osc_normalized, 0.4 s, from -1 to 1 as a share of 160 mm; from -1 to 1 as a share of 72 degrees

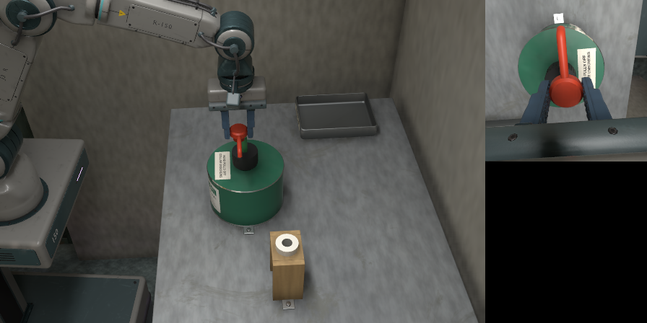R 588 32 235, -1 1 -100, -99 -11 0, 36. Camera 686 -873 993, -7 73 -68, 100 7 -3

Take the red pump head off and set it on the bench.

[-0.177, -0.536, -0.175, 0.000, 0.000, 0.000, 0.53]
